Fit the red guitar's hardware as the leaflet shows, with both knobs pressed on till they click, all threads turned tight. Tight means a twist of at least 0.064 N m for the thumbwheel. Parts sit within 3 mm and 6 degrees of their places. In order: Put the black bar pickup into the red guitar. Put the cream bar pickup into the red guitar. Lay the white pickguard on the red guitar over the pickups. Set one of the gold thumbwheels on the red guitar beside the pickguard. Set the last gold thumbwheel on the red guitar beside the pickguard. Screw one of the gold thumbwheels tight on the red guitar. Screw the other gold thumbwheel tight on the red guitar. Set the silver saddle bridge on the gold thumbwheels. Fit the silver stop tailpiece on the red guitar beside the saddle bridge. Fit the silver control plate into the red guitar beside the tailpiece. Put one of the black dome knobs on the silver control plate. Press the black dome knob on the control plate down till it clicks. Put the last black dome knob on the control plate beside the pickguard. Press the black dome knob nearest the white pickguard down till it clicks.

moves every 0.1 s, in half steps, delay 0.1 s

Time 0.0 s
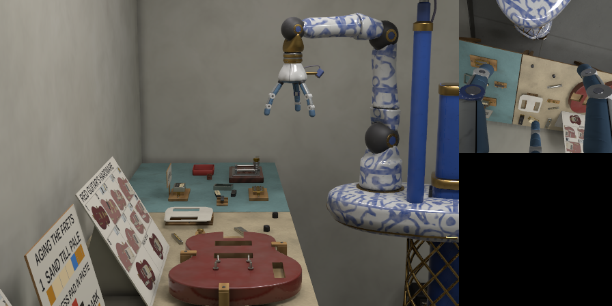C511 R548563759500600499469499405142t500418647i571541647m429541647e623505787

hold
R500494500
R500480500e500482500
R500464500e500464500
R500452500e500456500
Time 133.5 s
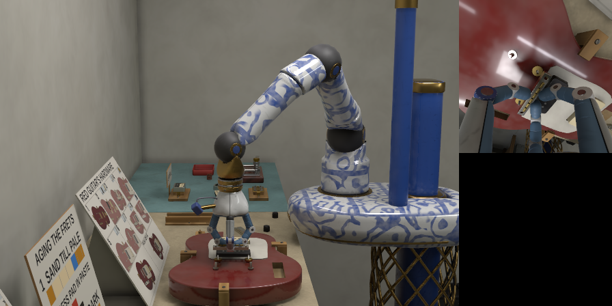C511 R499630627500600501502499600014t500483632i512507631m488507631e557521659

R502500497
R500500500499500502500
hold
hold
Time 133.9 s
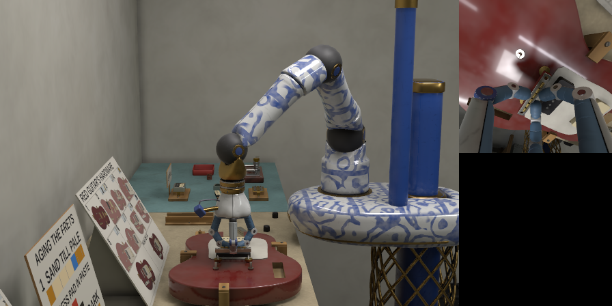C511 R500631625500600500499500600014t500483632i512507631m488507631e557521658

R499500502
R499502502
R500508500
R500510500
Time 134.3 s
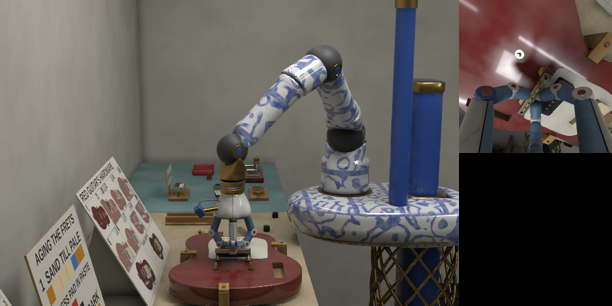C511 R499631625500600500499500600014t500483632i512507631m488507631e557521658

R499512502
R499514502
R500512500
R500506500
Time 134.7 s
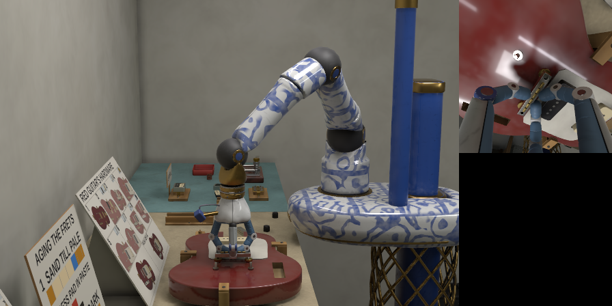C511 R499634626500600500499500600014t500483632i512507631m488507631e556523657

R500502500
hold
hold
hold
Rt500502499i500498499m500498499
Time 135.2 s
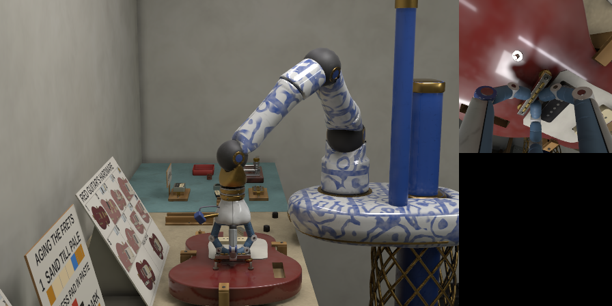C511 R499635625500600500499500600014t500483632i512508631m488507631e556523657

Rt500501500i499500500m501500500
Rt500499500i501501500m499501500
Rt500498500i502501500m498501500
Rt500497500i503501500m497501500
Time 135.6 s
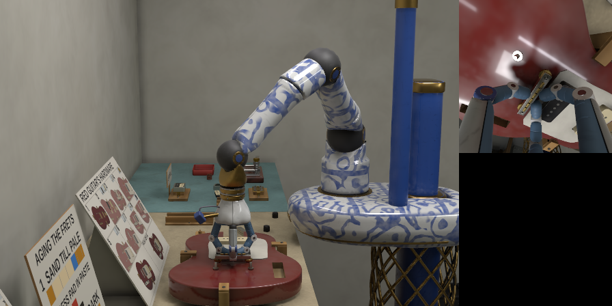C511 R499635625500600500499500600016t500482633i512508632m488508632e556523657

Rt500497499i503501500m497501500
Rt500494500i508504501m493504501
Rm493503501
hold
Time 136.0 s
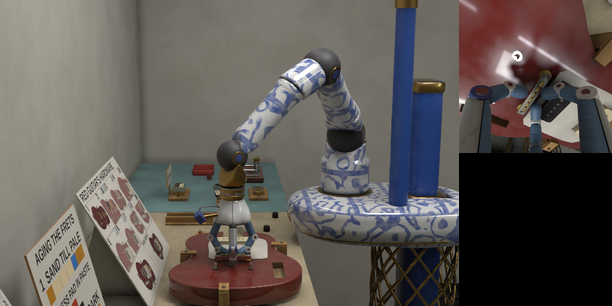C511 R499635625500600500499500600027t500477632i517511632m483511632e556523657

Rm497501500
hold
Ri501500500
R500496500
R500490500
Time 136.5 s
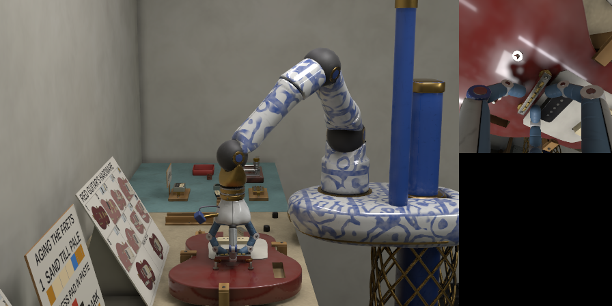C511 R499635625500600500499500600034t500475632i521513633m479512632e556523657

R500476500
R499462502
R499458502
R500464500
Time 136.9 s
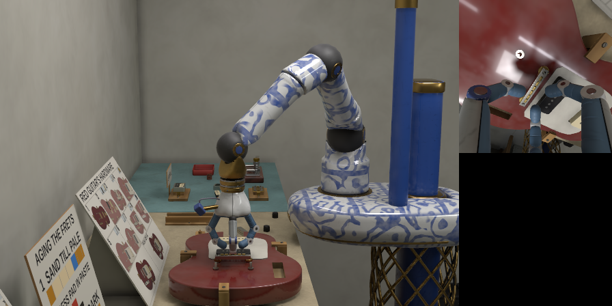C511 R499629625500600500499500600034t500475632i521513633m479512632e557521659

R500478500
R500490500
hold
hold
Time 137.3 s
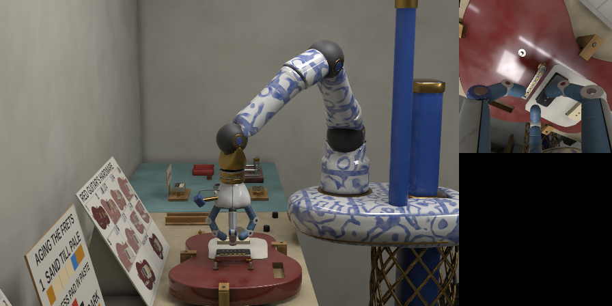C511 R499625625500600500499500600034t500475632i522513633m479512632e558518660

hold
R502502518500508500500t500495500i505502500m495503500
R504504541500516500500
R506506577500526500500i504502500
R509508605501536498500
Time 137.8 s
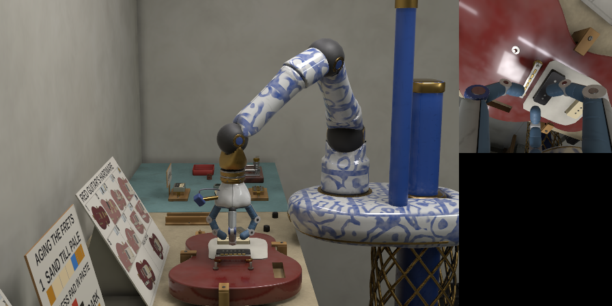C511 R500625629500600500505500600041t500471632i525514633m475514632e559517662

R512510622501544498500
R512512626502548501500e505470535
R512512629502546501500e501474534
R512512626501546498500
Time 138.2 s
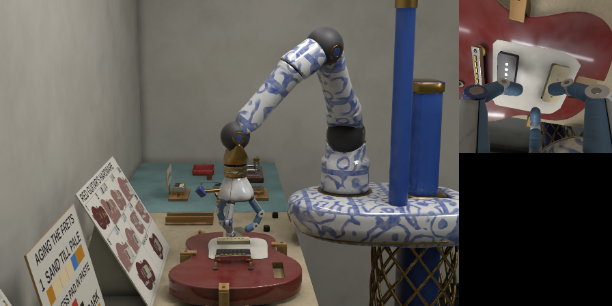C511 R502627651500600499531501595045t500470632i526515633m474515633e560510670

R512512629501546498500
R511512628503546499500
R511512628503546499500
R511516628503546499500
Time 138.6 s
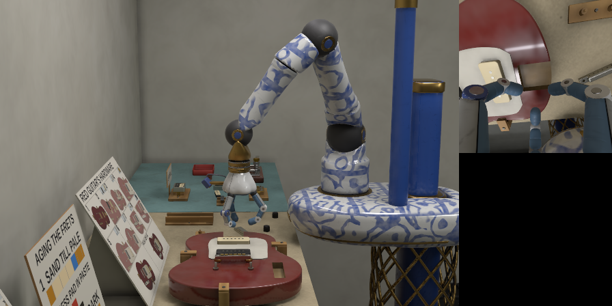C511 R505631681500600499565501576045t500470632i526515633m474515633e556505679

R511518623502544501500
R512522619502542501500
R511530599501536498500
R507536572501528498500
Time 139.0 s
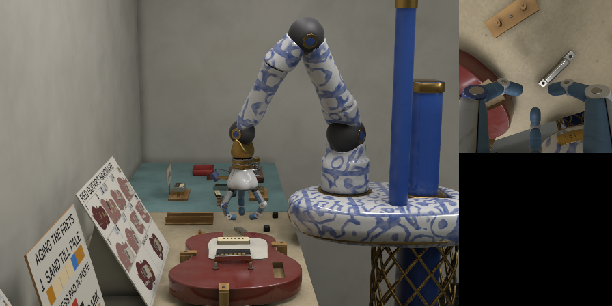C511 R508635708500600499586501550045t500470632i526515633m474515633e548504688

R504532541
R503526517502504501500
R501514503502502501500
hold
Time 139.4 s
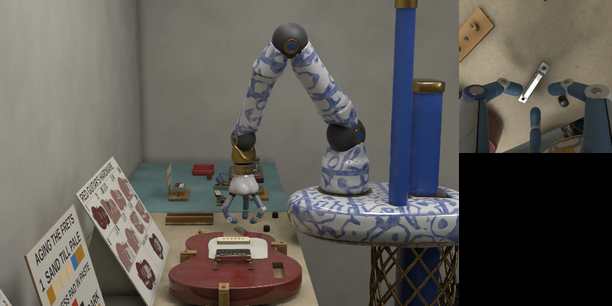C511 R509641718500600500592500539045t500470632i526515633m474515633e539508693

hold
hold
R501506498
R501514498
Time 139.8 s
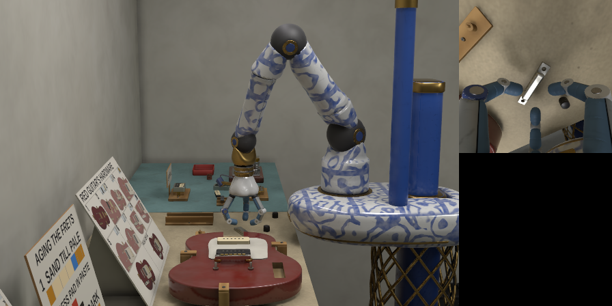C511 R509642718500600500592500538045t500470632i526515633m474515633e538508692

R501522498
R501528498498500499500
R501526498
R500522500
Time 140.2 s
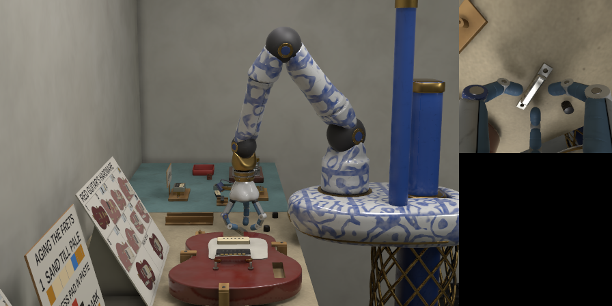C511 R509646718500600500592500538045t500470632i526515633m474515633e534511694

R500514500
R500508500
R500504500
hold
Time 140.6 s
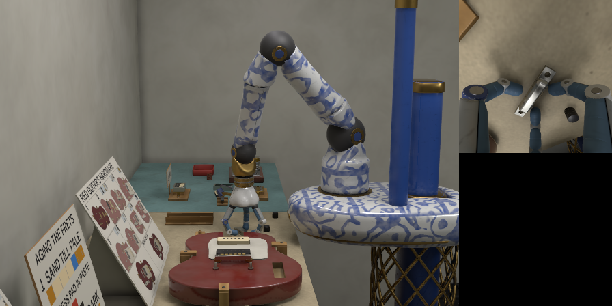C511 R509650718501600500592499538045t500470632i526515633m474515633e531513695

hold
Rt500501500i497499500m502499500
Rt500506500i493496500m507496500
Rt500510500i490494500m510494500
Rt500512500i490494500m510494500
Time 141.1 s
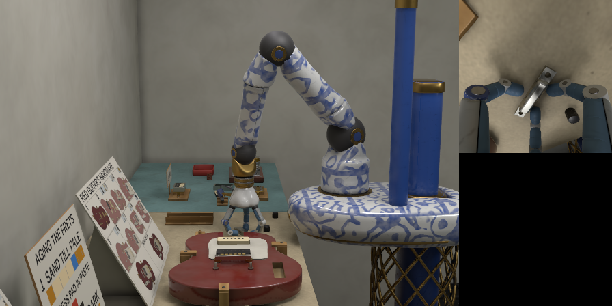C511 R509650718501600500592500538040t500471632i524514633m476514633e531513695

Rt500510500i495497500m504497500
Rt500496500i496498500m505497500
Rt500497499i498498498m502498498
Rt500500497i495496496m505496496
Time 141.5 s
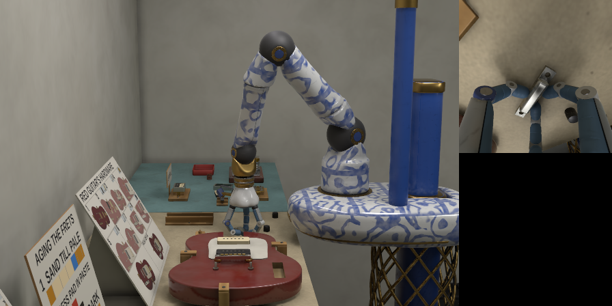C511 R509650718501600500592500538023t500478633i516510633m484510633e531513695

Ri495497496m505497496
Rt500503498
Rt500505498i496497498m504497498
Ri497497499m503497499
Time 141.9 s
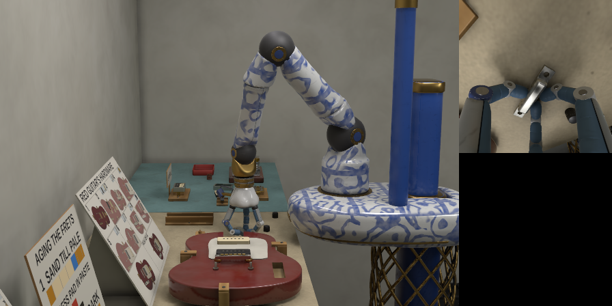C511 R509650718501600500592500538018t500478632i512508630m488508630e531513695

Rt500506498
R500498500i498496499
R500492500m502496499
R500482500
